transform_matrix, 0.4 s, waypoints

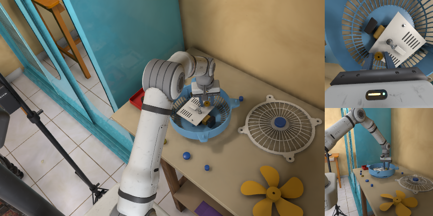R 633 209 59, 1 0 -100, -68 74 0, 32. Camera 20 -334 1095, 36 51 -78, 68 -72 -16
matrix: -0.736 -0.677 0.007 0.633 -0.677 0.736 0.004 0.209 -0.008 -0.002 -1.000 0.059; gripper: 0.032

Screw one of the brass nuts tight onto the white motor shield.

matrix: -0.432 -0.902 0.005 0.633 -0.902 0.432 0.006 0.209 -0.007 -0.002 -1.000 0.059
